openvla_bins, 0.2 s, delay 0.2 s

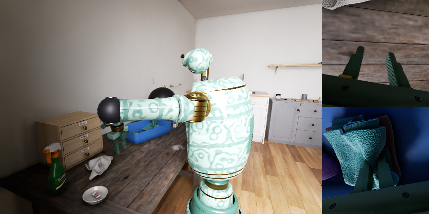R -64 168 1580, -15 99 2, 67 9 74, 11. L -216 229 959, 5 93 36, 51 -34 79, 40. Base. Camera 539, 0 -98 -19

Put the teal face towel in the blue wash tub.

131 130 132 129 129 127 21 128 128 128 128 128 128 92 128 128 128
